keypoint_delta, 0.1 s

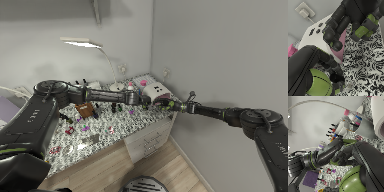R 85 430 385, -85 -19 -49, -52 17 84, 54, tips 15 12 125, 24 81 126, 6 82 125, -10 41 66, -22 39 59. L 20 518 443, 8 99 10, -56 12 -82, 12, tips 15 -32 124, 23 -57 125, 5 -62 126, -10 -43 56, -22 -42 51. Base. Head 7 42. Camera 1330, 0 68 74, 100 0 0

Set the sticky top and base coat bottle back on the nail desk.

R500500500498501504503499496i500500500r500500499l500500500 L499501502507499507494502488t499480493i499503499m500517491r499500501l501500501 B500500500 E499500
